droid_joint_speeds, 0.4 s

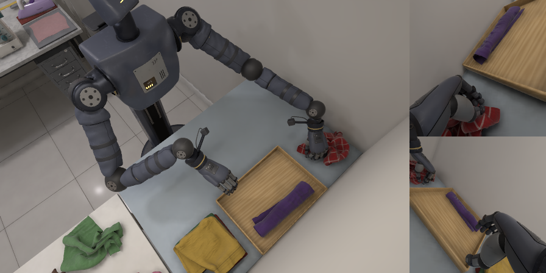R joints 31 24 -43 118 11 -79 38, 541 -66 952, 25 6 -97, 94 24 26, 60, tips 15 9 125, 21 84 125, 4 84 126, -13 84 121, -28 87 110. L joints 50 25 -27 42 63 -57 -46, 699 309 816, 2 -1 -100, -82 57 -2, 2, tips 15 -36 125, 21 -52 126, 4 -54 126, -13 -56 122, -28 -56 110. Torso joints 728. Base. Camera 736 -276 1835, -38 29 -88, 71 70 -8

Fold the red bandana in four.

[0.00, 0.00, 0.00, 0.00, 0.00, 0.00, 0.00, 0.37, 0.000, 0.000, 0.000, 0.000, 0.000, 0.000, 0.000, 0.000, 0.000, 0.000, 0.000, 0.000, 0.000, 0.000, 0.000, -0.02, 0.02, 0.00, 0.03, 0.00, -0.01, 0.01, 1.00, 0.000, -0.015, 0.000, 0.000, 0.004, -0.002, 0.000, 0.008, -0.001, 0.000, 0.017, 0.000, 0.000, 0.012, 0.000, 0.000, 0.000, 0.000, 0.000]
